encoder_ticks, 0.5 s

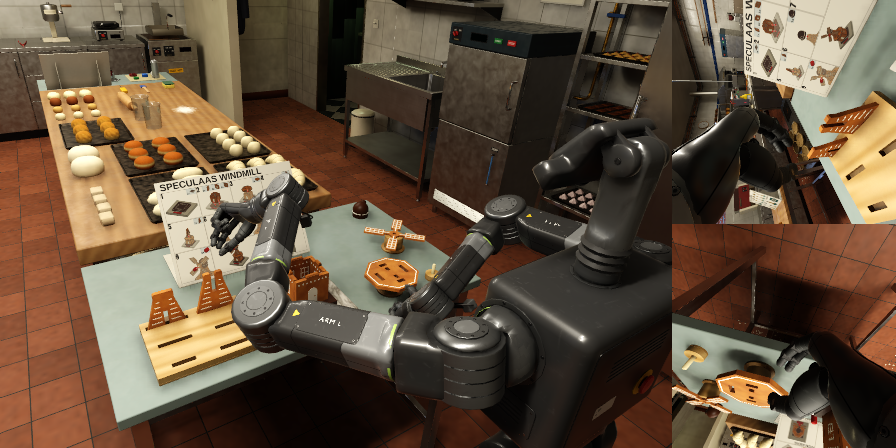R joints 83 8 -113 110 37 -101 -44, 440 -52 70, 91 -40 -11, -6 12 -99, 38, tips 15 20 124, 24 73 125, 7 73 125, -10 40 66, -21 39 60. L joints 78 35 -60 77 20 -92 12, 638 363 236, 0 68 -73, -100 -1 -1, 23, tips 15 -28 124, 23 -66 126, 7 -66 126, -10 -40 66, -21 -39 59. Torso joints 334. Base. Camera -277 630 812, 74 -47 -48, -52 -85 4
2990,2141,765,3304,2464,901,1549,38,15,20,124,24,73,125,7,73,125,-10,40,66,-21,39,60,2930,2444,1360,2924,2279,1000,2187,23,15,-28,124,23,-66,126,7,-66,126,-10,-40,66,-21,-39,59,334,0,0,2048

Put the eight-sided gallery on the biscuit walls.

2989,2142,728,3275,2455,931,1496,37,15,21,125,24,73,125,6,73,125,-10,40,66,-20,39,60,2930,2445,1360,2925,2279,1000,2187,23,15,-27,124,23,-66,126,7,-66,126,-10,-40,66,-21,-39,60,335,0,0,2048
